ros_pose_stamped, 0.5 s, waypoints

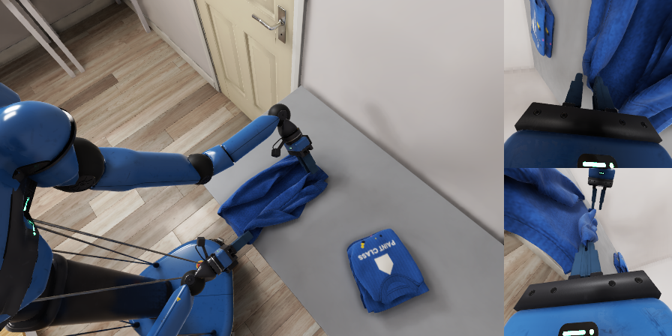R 387 148 29, 78 61 -11, 32 -25 91, 3. L 627 361 56, 44 -63 -64, -37 52 -77, 23. Base. Camera 479 -71 985, -6 44 -90, 99 -6 -9
right_pose: {position: {x: 0.3869, y: 0.1482, z: 0.0288}, orientation: {x: 0.454, y: 0.590, z: 0.646, w: 0.167}}
right_gripper: {position: 0.0025}
left_pose: {position: {x: 0.6271, y: 0.3607, z: 0.0556}, orientation: {x: -0.276, y: 0.863, z: -0.403, w: 0.127}}
left_gripper: {position: 0.0226}
base: {forward: 0.0000, left: 0.0000, turn_left: 0.000}

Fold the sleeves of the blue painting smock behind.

right_gripper: {position: 0.0000}
left_pose: {position: {x: 0.6118, y: 0.3424, z: 0.0860}, orientation: {x: -0.287, y: 0.897, z: -0.322, w: 0.102}}
left_gripper: {position: 0.0319}
